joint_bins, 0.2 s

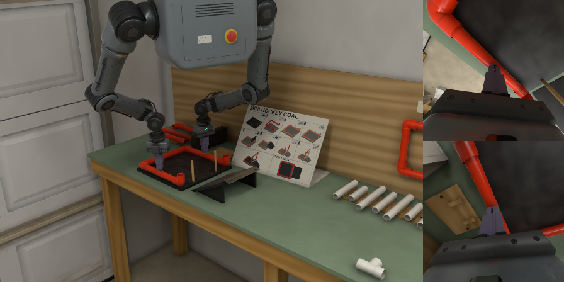R joints 10 8 -14 67 -34 -71 40, 440 -190 65, 0 0 -100, -9 100 0, 3. L joints 33 17 -75 70 -58 -46 -97, 359 73 66, 0 0 -100, -61 -79 0, 2. Torso joints 768. Base. Camera -1390 665 873, 84 -41 -36, -45 -89 -4

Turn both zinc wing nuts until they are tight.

128 128 128 128 128 128 128 111 128 128 128 128 128 128 128 111 128 128 128 128
